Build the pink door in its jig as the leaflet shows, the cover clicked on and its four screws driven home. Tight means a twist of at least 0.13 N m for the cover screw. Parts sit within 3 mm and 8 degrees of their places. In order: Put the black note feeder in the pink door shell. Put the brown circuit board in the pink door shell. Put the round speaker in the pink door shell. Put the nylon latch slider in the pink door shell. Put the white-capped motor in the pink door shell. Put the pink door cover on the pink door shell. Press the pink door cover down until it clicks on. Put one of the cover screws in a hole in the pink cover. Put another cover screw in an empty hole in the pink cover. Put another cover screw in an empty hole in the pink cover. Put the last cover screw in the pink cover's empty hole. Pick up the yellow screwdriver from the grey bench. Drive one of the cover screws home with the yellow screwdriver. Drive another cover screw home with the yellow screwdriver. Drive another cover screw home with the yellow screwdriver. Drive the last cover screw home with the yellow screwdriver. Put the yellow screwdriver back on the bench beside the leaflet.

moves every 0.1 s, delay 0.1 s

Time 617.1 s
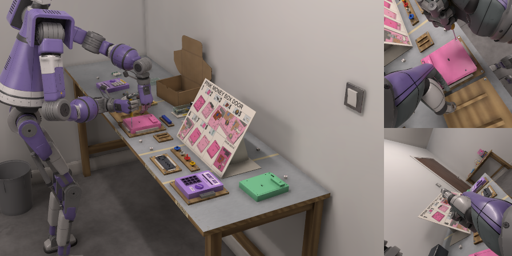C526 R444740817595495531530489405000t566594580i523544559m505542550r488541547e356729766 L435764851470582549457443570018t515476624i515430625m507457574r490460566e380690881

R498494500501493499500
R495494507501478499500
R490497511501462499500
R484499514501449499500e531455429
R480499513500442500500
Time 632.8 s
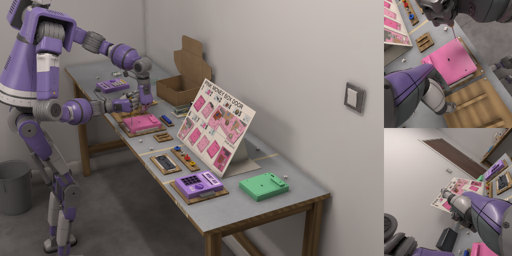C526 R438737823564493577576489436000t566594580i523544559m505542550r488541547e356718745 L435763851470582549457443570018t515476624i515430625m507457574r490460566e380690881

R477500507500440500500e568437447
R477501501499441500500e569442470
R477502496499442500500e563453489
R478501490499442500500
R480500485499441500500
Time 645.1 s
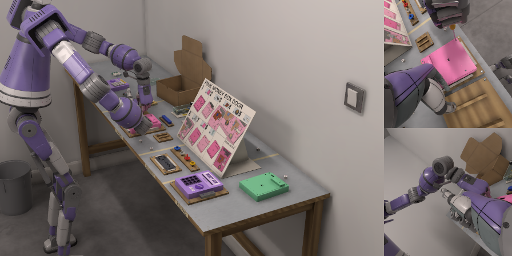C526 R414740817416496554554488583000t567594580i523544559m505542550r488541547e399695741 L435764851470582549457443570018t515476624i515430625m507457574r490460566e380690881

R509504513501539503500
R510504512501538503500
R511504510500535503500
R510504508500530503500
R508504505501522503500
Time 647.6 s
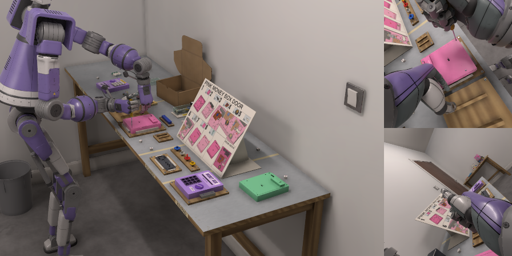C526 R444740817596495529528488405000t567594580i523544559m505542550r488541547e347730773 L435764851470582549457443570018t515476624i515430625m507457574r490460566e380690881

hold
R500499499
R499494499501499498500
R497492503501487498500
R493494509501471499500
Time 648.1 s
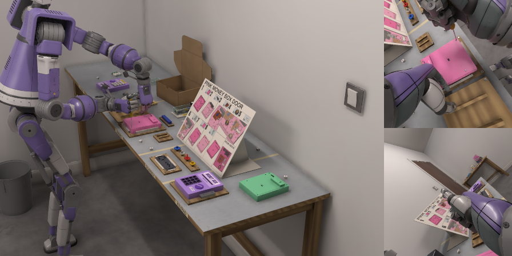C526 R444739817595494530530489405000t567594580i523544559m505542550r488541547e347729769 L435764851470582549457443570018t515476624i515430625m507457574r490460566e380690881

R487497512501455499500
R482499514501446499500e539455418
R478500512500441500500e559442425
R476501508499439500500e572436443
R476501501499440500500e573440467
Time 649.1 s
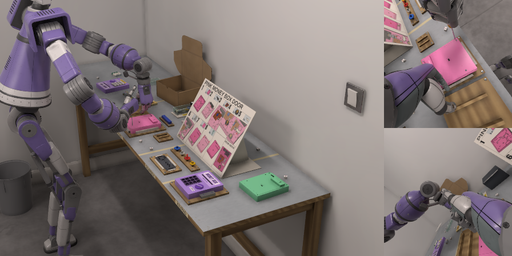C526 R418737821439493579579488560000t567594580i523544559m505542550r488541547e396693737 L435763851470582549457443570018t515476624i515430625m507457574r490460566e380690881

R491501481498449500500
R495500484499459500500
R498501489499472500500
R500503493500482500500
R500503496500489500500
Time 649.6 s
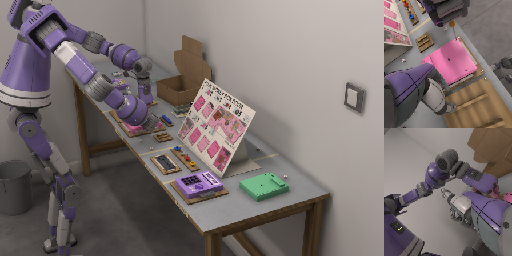C526 R413738811402494519519490598000t567594580i523544559m505542550r488541547e408698756 L435763851470582549457443570018t515476624i515430625m507457574r490460566e380690881

hold
hold
hold
R499501501
R499503500501500499500
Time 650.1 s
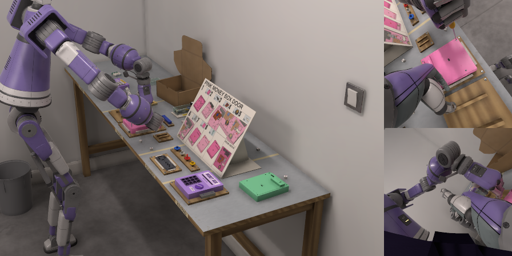C526 R413739810401494512513490599000t567594580i523544559m505542550r488541547e409699758 L435763851470582549457443570018t515476624i515430625m507457574r490460566e380690881

R498505499
R497506499500501500500
R498504501500507500500
R499503504500514500500
R500503508500521501500
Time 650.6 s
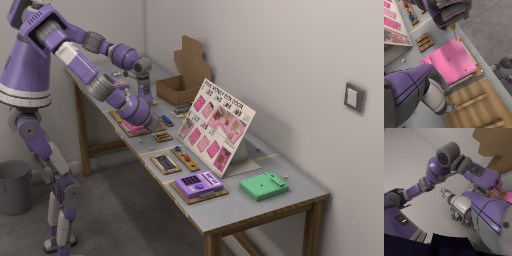C526 R412740811402496519519489597000t567594580i523544559m505542550r488541547e408699756 L435763851470582549457443570018t515476624i515430625m507457574r490460566e380690881

R502503511499527502500
R503503512499532503500
R505503513500536503500
R507503513501538502500
R509503512501539502500
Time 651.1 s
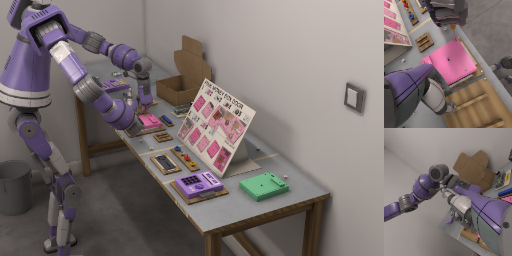C526 R415740820429496571570487570000t567594580i523544559m505542550r488541547e395695738 L435764851470582549457443570018t515476624i515430625m507457574r490460566e380690881

R511503511500540503500
R513503510500540503500e471505486
R515503508501540502500
R515503506501540502500
R516503503501539502500
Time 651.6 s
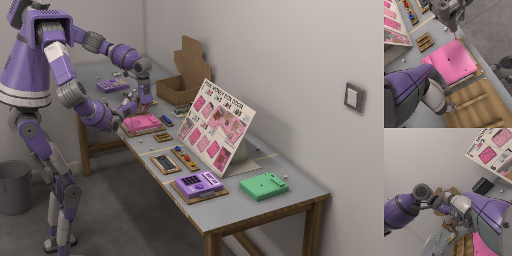C526 R424740825484495599598487515000t567594580i523544559m505542550r488541547e383696731 L435763851470582549457443570018t515476624i515430625m507457574r490460566e380690881

R517503502501540502500
R517504499501540502500
R517503496502541501500e442544540
R516504494502542501500e448543553
R515504492501542501500e457538562
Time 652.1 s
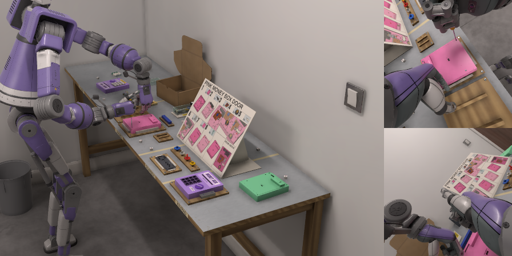C526 R437740824559495581580488441000t567594580i523544559m505542550r488541547e351719746 L435763851470582549457443570018t515476624i515430625m507457574r490460566e380690881

R514503490501542501500e468532568
R513503489502540500500e486525565
R510503489502533500500e504517548
R506503491502524500500e514510530
R503503495502515500500e512506517
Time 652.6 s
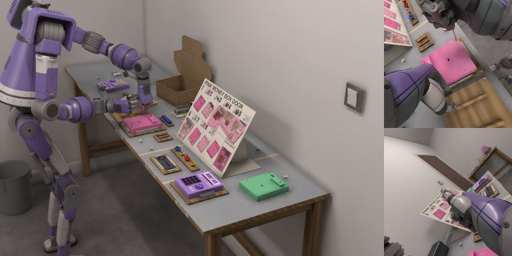C526 R444740818593495536535488407000t567594580i523544559m505542550r488541547e344729769 L435764851470582549457443570018t515476624i515430625m507457574r490460566e380690881

R501503498
hold
hold
R500498499
R499494498
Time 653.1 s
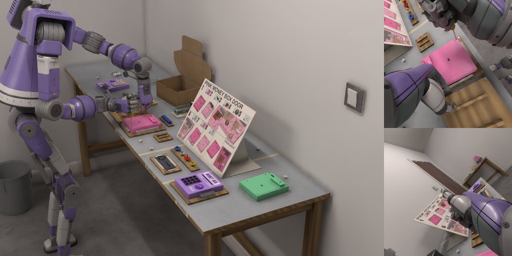C526 R444740816596496528527489404000t567594580i523544559m505542550r488541547e347730773 L435764851470582549457443570018t515476624i515430625m507457574r490460566e380690881

R499493498501501498500
hold
hold
hold
R497499505500485500500
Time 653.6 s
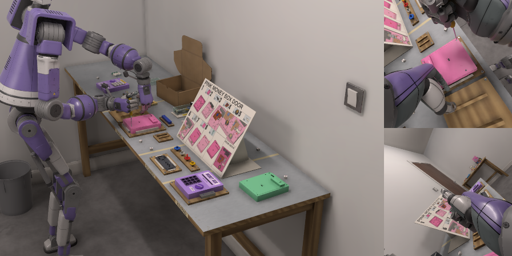C526 R444738816596494527526490404000t567594580i523544559m505542550r488541547e347730773 L435763851470582549457443570018t515476624i515430625m507457574r490460566e380690881

R493497510500469499500
R487498513500455499500
R482499514500445500500e539454417
R478500512500441500500e559441424
R476501508500440500500e572436444
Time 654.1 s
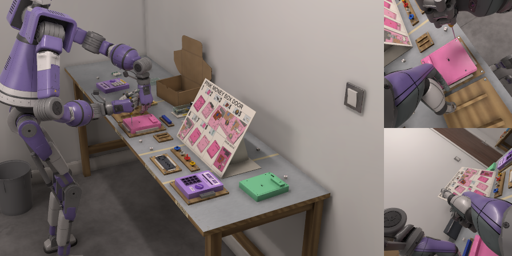C526 R435737825546493588588489453000t567594580i523544559m505542550r488541547e361712738 L435763851470582549457443570018t515476624i515430625m507457574r490460566e380690881

R477501501499441500500
R477501495499441500500
R479500489499443501500
R481501486499443501500
R483501482498441500500
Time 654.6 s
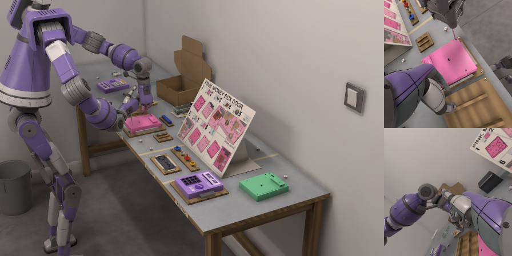C526 R419737822448492585585488551000t567594580i523544559m505542550r488541547e391692733 L435763851470582549457443570018t515476624i515430625m507457574r490460566e380690881

R486502480498441500500
R491501481498449500500
R496500485499460500500
R498501489500471500500
R499503493500481500500
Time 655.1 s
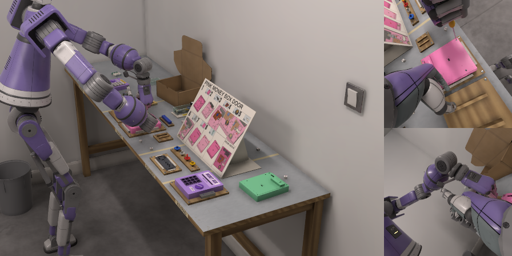C526 R413738812403494525526490596000t567594580i523544559m505542550r488541547e405697750 L435763851470582549457443570018t515476624i515430625m507457574r490460566e380690881

R500502496500490500500
hold
R500500500
R499500500500499499500
hold
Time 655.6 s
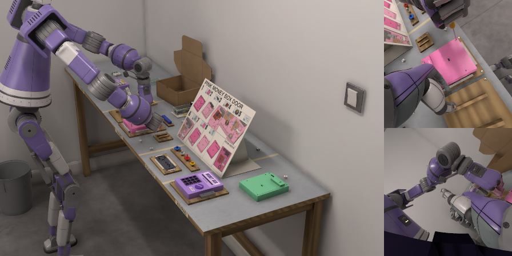C526 R413739810401494513513490599000t567594580i523544559m505542550r488541547e409699757 L435763851470582549457443570018t515476624i515430625m507457574r490460566e380690881

hold
R500502500
R500504500
R499505500
R498505499500501500500
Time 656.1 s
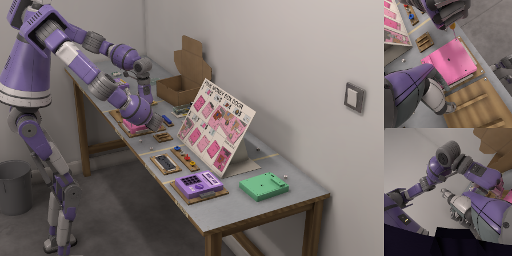C526 R413740810401494513513490599000t567594580i523544559m505542550r488541547e409700758 L435764851470582549457443570018t515476624i515430625m507457574r490460566e380690881

R498504501500507500500
R499503505500514501500
R500503508500521501500
R502503510499527502500
R503503512499532502500
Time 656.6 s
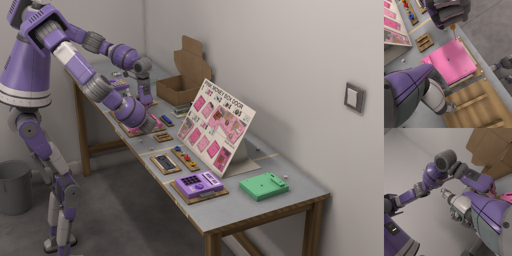C526 R413740813406496534535488593000t567594580i523544559m505542550r488541547e405698751 L435764851470582549457443570018t515476624i515430625m507457574r490460566e380690881

R505503513500535502500
R507503512501537503500
R509503512501539503500
R511503511500540503500
R513503510500541502500e470505485
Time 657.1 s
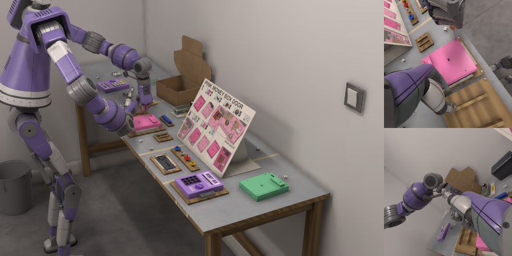C526 R419740823451495587587488548000t567594580i523544559m505542550r488541547e389694733 L435764851470582549457443570018t515476624i515430625m507457574r490460566e380690881

R514503508501540502500
R515503506501539502500
R516503503501539502500
R516503502501540502500
R517503499502541502500
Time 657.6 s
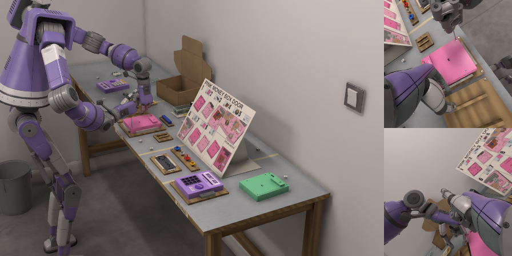C526 R430740826518495598597488481000t567594580i523544559m505542550r488541547e368706733 L435764851470582549457443570018t515476624i515430625m507457574r490460566e380690881

R517503497502542501500e442545541
R516504494502542501500e448542553
R515504492502542501500e457538562
R514503490502541501500
R512503489502539500500e486525564
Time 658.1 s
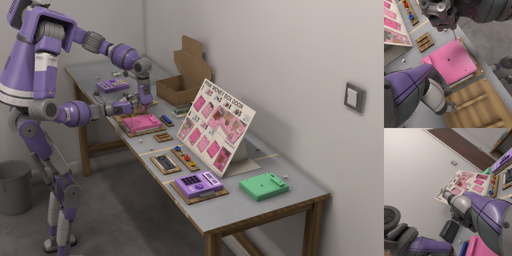C526 R441740821579495560560488421000t567594580i523544559m505542550r488541547e344726759 L435764851470582549457443570018t515476624i515430625m507457574r490460566e380690881

R509503490502533500500e504516548
R506503492502525500500e515510531
R504503495502514500500e512505517
Re505502508
R500503500501502499500
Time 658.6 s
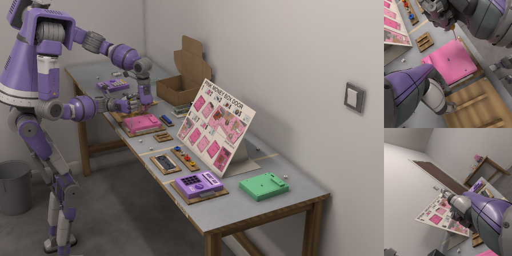C526 R444740817596495528528489405000t567594580i523544559m505542550r488541547e347730773 L435763851470582549457443570018t515476624i515430625m507457574r490460566e380690881

hold
hold
R500498498e503500497
R499494498502498499500e505498489
R496492503502486498500e505492470
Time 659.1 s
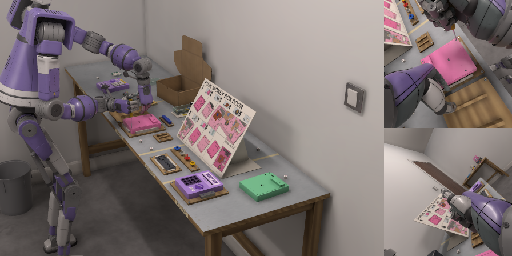C526 R444740816596495528527489404000t567594580i523544559m505542550r488541547e347730773 L435764851470582549457443570018t515476624i515430625m507457574r490460566e380690881

R493494509501471499500e508483449
R487497512500456499500e519469427
R482498514500446499500e538454420
R478499512500440500500e556441427
R477500508500440500500e567438448
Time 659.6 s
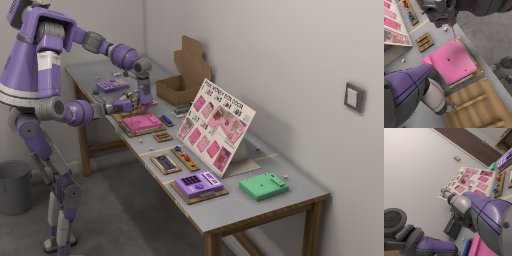C526 R435737825547493588587489453000t567594580i523544559m505542550r488541547e362712738 L435763851470582549457443570018t515476624i515430625m507457574r490460566e380690881

R476501501499440500500e570441469
R477502495499441500500e564452489
R479501490499442500500
R480500486499441500500
R483501482498441500500
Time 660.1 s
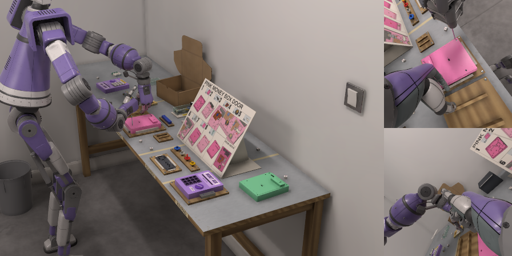C526 R420737823456493590590488543000t567594580i523544559m505542550r488541547e388693731 L435763851470582549457443570018t515476624i515430625m507457574r490460566e380690881

R486502480498441500500
R492502481498449500500
R496500485498460500500
R498501490499472500500
R499503493500480500500
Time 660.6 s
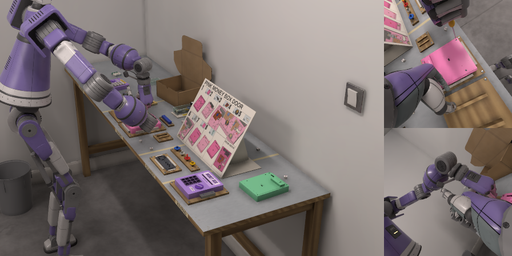C526 R413738811403494522523490597000t567594580i523544559m505542550r488541547e407697753 L435763851470582549457443570018t515476624i515430625m507457574r490460566e380690881

R500503497501489500500
hold
R500500500
hold
hold
R500501500
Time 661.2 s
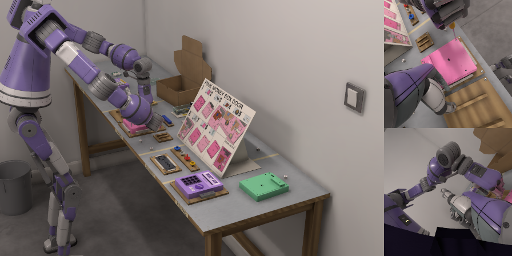C526 R413739810401494513513490599000t567594580i523544559m505542550r488541547e409699758 L435763851470582549457443570018t515476624i515430625m507457574r490460566e380690881

R499503500
R498505499
R497506499
R498504501500505500500
R499503504499512500500e494495483
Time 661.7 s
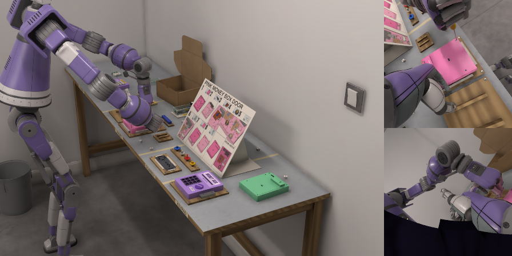C526 R412740810401494513514489598000t567594580i523544559m505542550r488541547e409700759 L435763851470582549457443570018t515476624i515430625m507457574r490460566e380690881

R500503507499520501500
R501503510500526502500
R503503512500531502500
R504503513500535502500
R506503513500537502500
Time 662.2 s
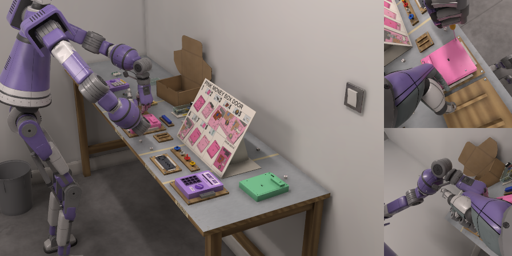C526 R414740816415496553553488584000t567594580i523544559m505542550r488541547e402696745 L435764851470582549457443570018t515476624i515430625m507457574r490460566e380690881

R509503513500539503500
R511503512501539503500
R512503510501540503500
R514503508501540502500
R515503507501540502500e466519496
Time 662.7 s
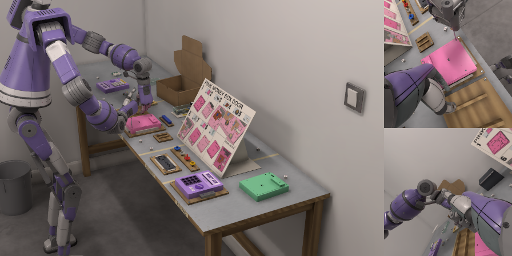C526 R423740825475495597596488525000t567594580i523544559m505542550r488541547e385695731 L435764851470582549457443570018t515476624i515430625m507457574r490460566e380690881

R516503505501540502500
R516503502501539502500
R516503499502540502500
R517503498502541501500
R516504495501542501500e451544544
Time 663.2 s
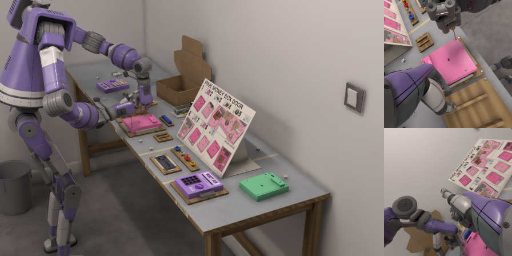C526 R434740825544494590589488456000t567594580i523544559m505542550r488541547e362712738 L435763851470582549457443570018t515476624i515430625m507457574r490460566e380690881

R515504493502542501500e459540554
R515503491502542501500e467536561
R513503489502540501500
R510503489502534500500
R507503491502527500500e498514545
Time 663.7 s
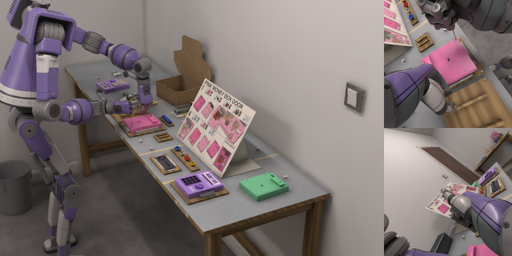C526 R443740819591495541541488409000t567594580i523544559m505542550r488541547e347728766 L435763851470582549457443570018t515476624i515430625m507457574r490460566e380690881

R503499493502517500500e504507525
R501494496
R498492502502491498500
R494493508501474499500
R488497512500458499500
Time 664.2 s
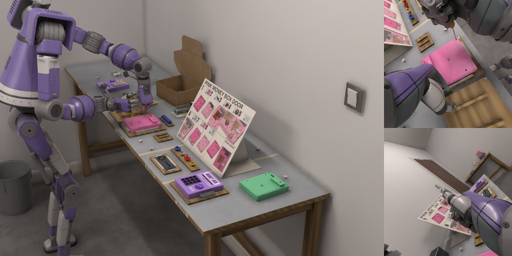C526 R443738818590494543543490410000t567594580i523544559m505542550r488541547e348728764 L435763851470582549457443570018t515476624i515430625m507457574r490460566e380690881

R483498514500447499500e535456418
R478500512500441500500e555443422
R476500509500439500500e568436440
R476501503499440500500e572439464
R477500497499441500500
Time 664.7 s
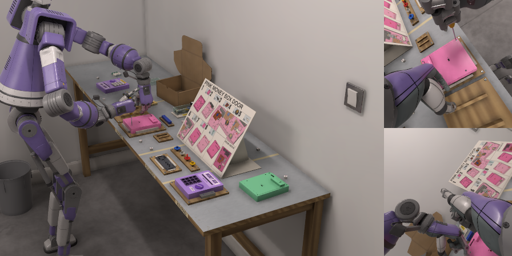C526 R430737826521492598597489479000t567594580i523544559m505542550r488541547e368707734 L435763851470582549457443570018t515476624i515430625m507457574r490460566e380690881

R479502490499442501500
R480501486499441500500
R482501483499440500500
R485502480498440500500
R490501480498447500500
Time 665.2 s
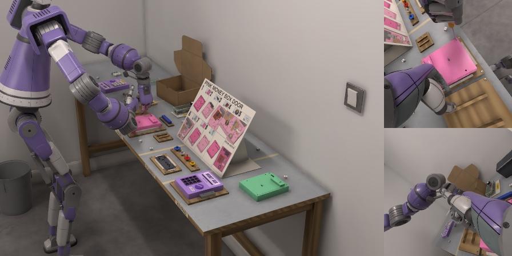C526 R415738818420493559560488580000t567594580i523544559m505542550r488541547e399694741 L435763851470582549457443570018t515476624i515430625m507457574r490460566e380690881

R495500484498458500500
R498501488499469500500e524506538
R500503492500479500500
R500503496500488499500
hold
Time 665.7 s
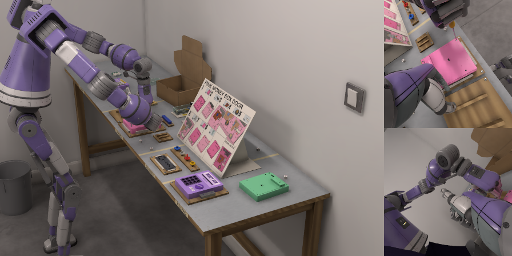C526 R413739810401494514514490598000t567594580i523544559m505542550r488541547e409698757 L435764851470582549457443570018t515476624i515430625m507457574r490460566e380690881

hold
hold
R500501501
R500503500
R499505499
R498506499500501500500
